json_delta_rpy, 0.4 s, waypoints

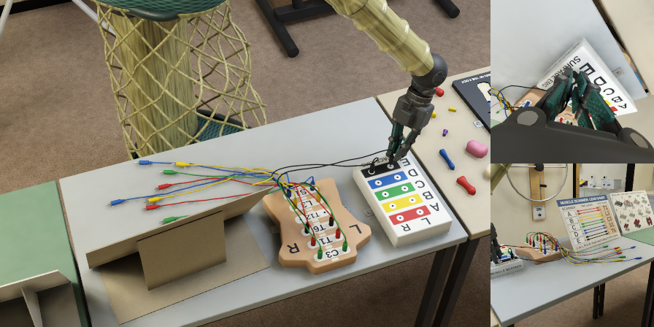R 804 -220 91, -7 -35 -93, 98 -19 -1, 11. Camera 1133 -1498 1464, -35 57 -74, 86 50 -2

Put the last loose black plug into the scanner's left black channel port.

{"arm": {"position": {"x": 0.3, "y": -0.2, "z": -9.6}, "grip": 0.00}}
